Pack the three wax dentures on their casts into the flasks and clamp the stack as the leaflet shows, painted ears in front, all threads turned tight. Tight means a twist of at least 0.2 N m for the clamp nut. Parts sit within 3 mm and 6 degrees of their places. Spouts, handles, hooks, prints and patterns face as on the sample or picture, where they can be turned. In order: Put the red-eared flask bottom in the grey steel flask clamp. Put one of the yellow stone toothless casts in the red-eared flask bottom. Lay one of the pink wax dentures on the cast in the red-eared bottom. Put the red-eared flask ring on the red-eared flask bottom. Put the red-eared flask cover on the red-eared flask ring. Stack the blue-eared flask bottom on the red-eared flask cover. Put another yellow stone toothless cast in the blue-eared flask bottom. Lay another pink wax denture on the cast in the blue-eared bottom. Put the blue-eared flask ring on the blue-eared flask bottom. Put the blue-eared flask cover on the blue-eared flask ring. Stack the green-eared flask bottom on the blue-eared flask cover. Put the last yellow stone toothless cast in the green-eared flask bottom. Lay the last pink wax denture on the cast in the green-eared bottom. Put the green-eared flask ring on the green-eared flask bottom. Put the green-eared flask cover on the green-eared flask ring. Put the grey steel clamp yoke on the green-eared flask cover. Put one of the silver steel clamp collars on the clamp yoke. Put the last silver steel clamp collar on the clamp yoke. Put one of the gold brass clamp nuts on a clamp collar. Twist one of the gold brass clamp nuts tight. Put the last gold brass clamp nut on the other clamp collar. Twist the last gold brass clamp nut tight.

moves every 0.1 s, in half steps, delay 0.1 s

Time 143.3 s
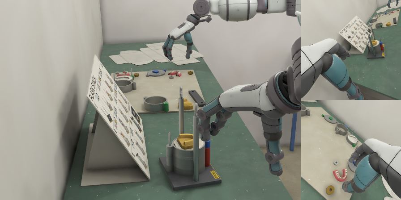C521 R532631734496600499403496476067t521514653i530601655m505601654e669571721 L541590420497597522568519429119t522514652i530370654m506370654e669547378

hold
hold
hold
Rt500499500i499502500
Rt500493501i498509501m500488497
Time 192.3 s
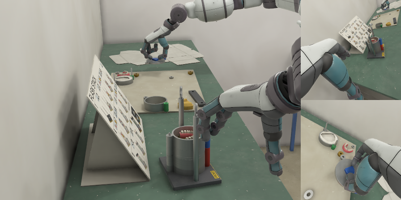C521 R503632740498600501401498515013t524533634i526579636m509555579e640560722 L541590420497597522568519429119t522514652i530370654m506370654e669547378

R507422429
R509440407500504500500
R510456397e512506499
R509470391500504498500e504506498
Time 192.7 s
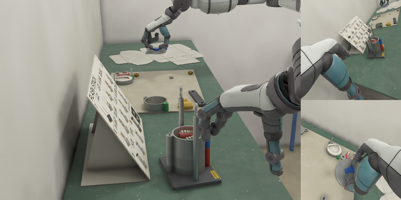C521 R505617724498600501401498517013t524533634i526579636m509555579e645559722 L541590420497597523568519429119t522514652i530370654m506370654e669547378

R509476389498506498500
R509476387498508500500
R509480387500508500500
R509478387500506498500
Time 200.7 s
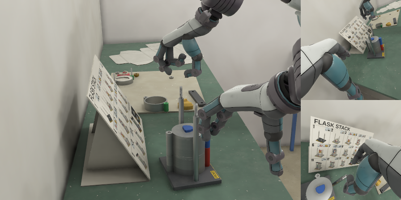C521 R517588528498600498416500555023t524528633i525588635m509554593e547507621 L541590420497597523568519429119t522514652i530370654m506370654e669547378

R469508610502490500500e527518616
R469512610502488500500e533520615
R469514610500488500500e539524611
R469516610500488500500e545526612
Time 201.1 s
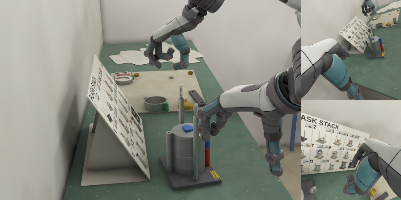C521 R510590551499600499412500548023t524528633i525588635m509554593e552511646 L541590420497597523568519429119t522514652i530370654m506370654e669547378

R469520610500486500500e551530610
R468520608500486500500e554532603
R468520606500486500500e558536599
R470522605500486502500e562540594
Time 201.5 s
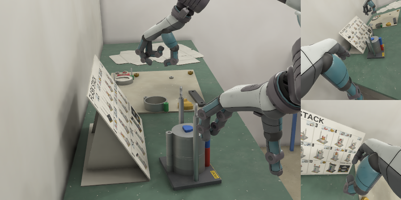C521 R504594574499600499408500539023t524528633i525588635m509554593e563517670 L541590420497597523568519429119t522514652i530370654m506370654e669547378

R470524607500486502500e565540588
R468522608500486500500e566540582
R469522610500486500500e568540574
R469522610500486500500e569542570
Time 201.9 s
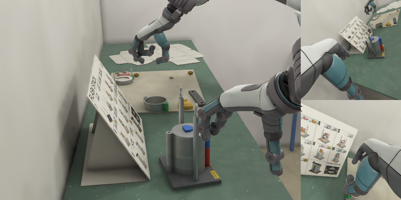C521 R497599597500600499404500529023t524528633i525588635m509554593e576525688 L541590420497597523568519429119t522514652i530370654m506370654e669547378

R468522608500486502500e566540560
R470522607500486502500e566536554
R470522607500486502500
R468522608500486500500
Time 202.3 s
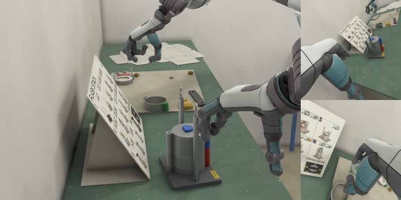C521 R491604620499600499402499518023t524528633i525588635m509554593e591533702 L541590420497597523568519429119t522514652i530370654m506370654e669547378

R468524608500486500500
R468522608500486500500e549524529
R468522608502486500500e545520526
R468520608502486502500e536524521
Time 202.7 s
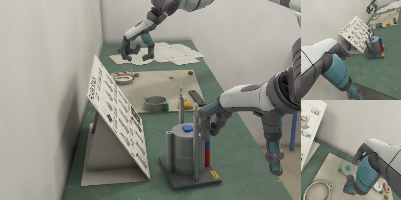C521 R484609643500600500400500508023t524528633i525588635m509554593e602540709 L541590420497597523568519429119t522514652i530370654m506370654e669547378

R468522608500486502500e532520517
R468522608500486500500e523514512
R468522608500486500500e517514508
R468524608500486500500e509514505
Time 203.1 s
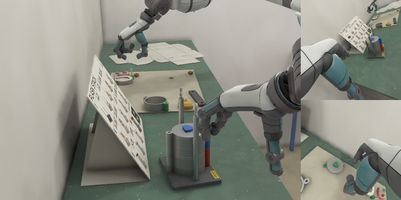C521 R477613666500600500400500497023t524528633i525588635m509554593e608544713 L542590420497597523568519429119t522514652i530370654m506370654e669547378

R469522610502488502500e500514502
R468520608502488502500e494510499
R470526607502490500500e485512495
R468528606500492500500e477510490
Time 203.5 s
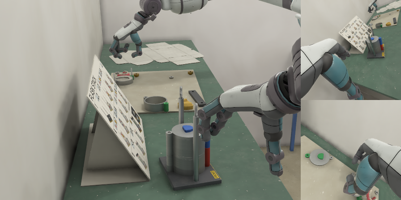C521 R471618689500600500401500488023t524528633i525588635m509554593e608547713 L541590420497597522568519429119t522514652i530370654m506370654e669547378

R472536599
R474544585502496502500
R482550560
R491542529
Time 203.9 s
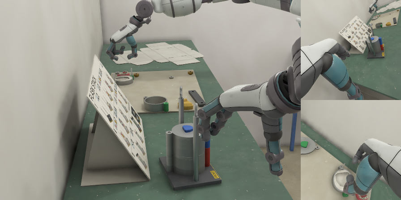C521 R465626709500600500401500484023t524528633i525588635m509554593e602550711 L541590420497597522568519429119t522514652i530370654m506370654e669547378

R499526506
hold
hold
hold
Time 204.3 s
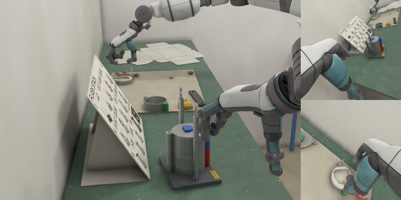C521 R465631711500600501401500484023t524528633i525588635m509554593e600553710 L541590420497597522568519429119t522514652i530370654m506370654e669547378

hold
Rt500500501i500501502m500500501
Rt500494510i499510512m499502514
R500500500t500479519i501525519m498513539
Rt501466517i502532514m497548555
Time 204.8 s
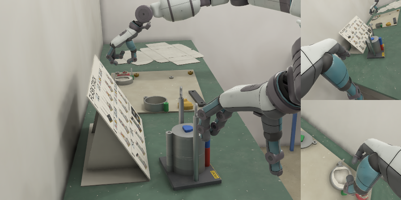C521 R465631711500600501401500484026t524526637i524592640m508554597e600553710 L541590420497597522568519429119t522514652i530370654m506370654e669547378

Rt498467507i505525505m498571543
Rt497480499i505512500m499559518
Ri503506499m500526501
Rm500509499
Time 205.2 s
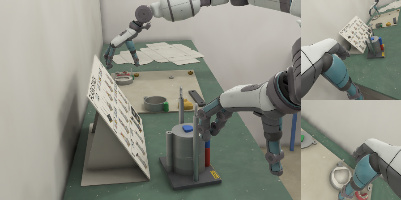C521 R465631711500600501401500484115t523489653i529627654m505621655e600553710 L541590420497597522568519429119t522514652i530370654m506370654e669547378

hold
hold
hold
R500510500t499508501i500496501m500496500
R500522500t499510501i500495501m500493500
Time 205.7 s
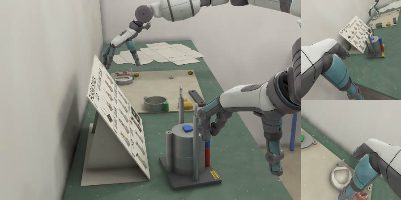C521 R465631711500600501401500484119t522486652i530629654m505630654e600553710 L541590420497597522568519429119t522514652i530370654m506370654e669547378

R500542498i500496500m500495500
R500556498m500495500e487514495
R500560500m500495500e485510493
R500554500
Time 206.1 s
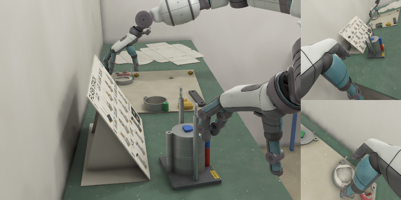C521 R465639711500600501401500484104t521496653i529619657m505623654e599555709 L541590420497597522568519429119t522514652i530370654m506370654e669547378

R500538500
R500526500
R500510500t500504501i500508498m500499500
Rt500508502i500505499m500498501
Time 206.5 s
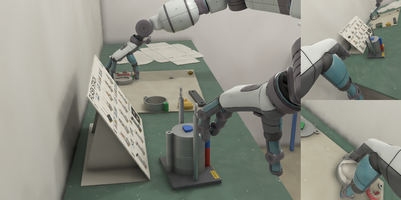C521 R465647711500600501401500484102t521496653i529618657m506619654e597557708 L541590420497597522568519429119t522514652i530370654m506370654e669547378

Rt500499500i500505498m500501500
Ri500500499m500501500
Rt500498499i500499499m500499500
Rt500504500i500496500m500495500
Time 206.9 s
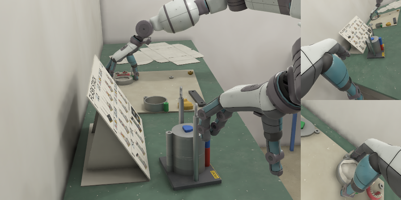C521 R465648711500600501401500484103t521498653i529623655m506619655e597558708 L541590420497597523568519429119t522514652i530370654m506370654e669547378

Ri500496500
Rt500505500i500496500m500495500
Rt500504500i500496500m500495500
Rt500504500i500496500m500495500
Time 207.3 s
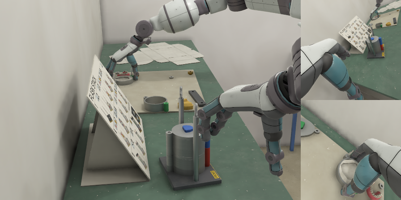C521 R465648711500600501401500484094t521502653i529618655m506614655e597558708 L541590420497597522568519429119t522514652i530370654m506370654e669547378

R498500500t500504500i501496500m500495500
Rt500499500i501496500m500501500
R500500500i500496500m500501500
Ri500496500
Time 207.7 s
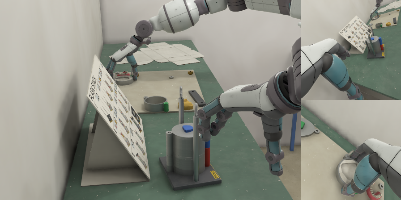C521 R465648711500600501401500484088t521504653i530613655m506611655e597558708 L541590420497597522568519429119t522514652i530370654m506370654e669547378

Rt500507500m500498499
Rt501520500i500489500m500493499
Rt502533498i499480500m500489499
Rt502535497i499477499m500488499
R500498500t502536496i499476499m501487499
R500492500m501487499
R500482500
R500464500
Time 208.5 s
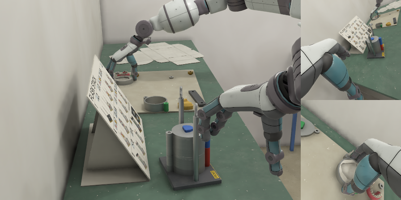C521 R465648711500600501401500484083t521507653i530611655m506609654e597558708 L541590420497597522568519429119t522514652i530370654m506370654e669547378

R500452498
R500454498
R500468500
R500484502
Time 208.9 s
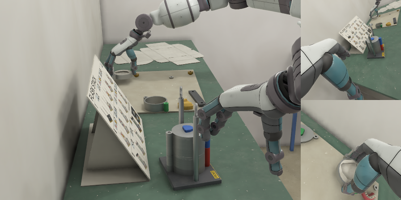C521 R465640711500600501401500484083t522507653i530611655m506609654e599555709 L541590420497597523568519429119t522514652i530370654m506370654e669547378

hold
hold
hold
R500484500
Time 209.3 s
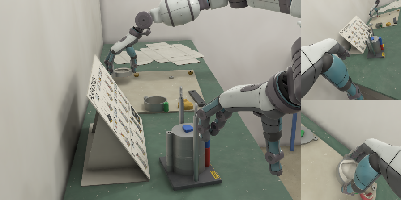C521 R465638711500600501401500484083t522507653i530611655m506609654e599555709 L541590420497597522568519429119t522514652i530370654m506370654e669547378

R502468498
R505442487500502500500e515476507
R509424473e519470508
R515416446500502500500e527468511
